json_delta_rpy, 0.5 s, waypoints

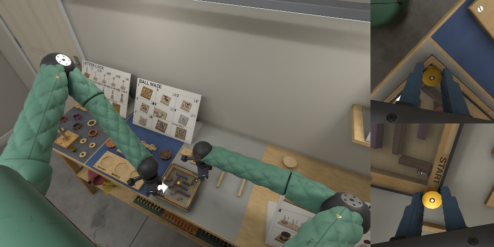R 632 -10 51, 0 0 -100, 87 49 0, 24. L 462 158 51, 0 0 -100, 85 53 0, 24. Base. Camera 148 -210 989, 59 34 -73, 47 -88 -4

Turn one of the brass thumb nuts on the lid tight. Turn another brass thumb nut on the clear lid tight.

{"right": {"position": {"x": -0.2, "y": -0.3, "z": 0.6}, "rotation": {"roll": 0.0, "pitch": 0.1, "yaw": -15.7}, "grip": 0.32}, "left": {"position": {"x": 2.0, "y": -1.3, "z": -0.6}, "rotation": {"roll": 0.0, "pitch": 0.0, "yaw": -15.7}, "grip": 0.32}, "base": {"forward": 0.1, "left": 0.0, "turn_left": 0.0}}
